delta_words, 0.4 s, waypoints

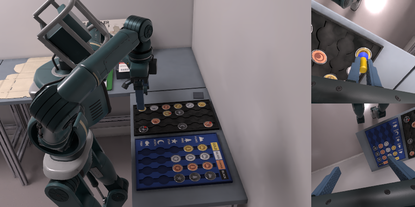R -57 541 760, 0 100 0, 8 0 100, 110. L -112 995 1326, 1 100 1, -32 0 95, 15. Base. Camera 1059, -2 61 79, 100 4 0

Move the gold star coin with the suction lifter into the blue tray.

R right 0 L right 1 down 15 away 2 tipaway 0 close 15
